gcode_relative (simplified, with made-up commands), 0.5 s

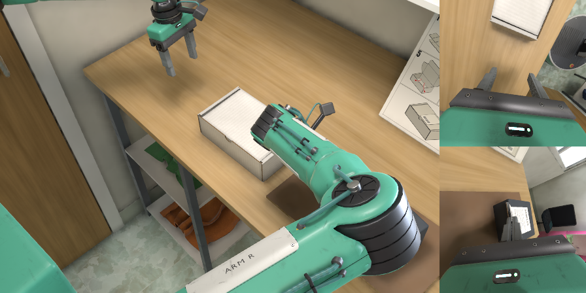R 665 -272 104, 28 -79 -55, -16 -60 78, 0. L 679 242 151, -1 -15 -99, -100 -9 3, 70. Base. Camera 122 -513 909, 42 50 -76, 69 -72 -9

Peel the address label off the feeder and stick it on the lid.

T1 G91 G1 X0.8 Y1.1 Z16.4 A0.0 B0.0 C0.0 S0.0
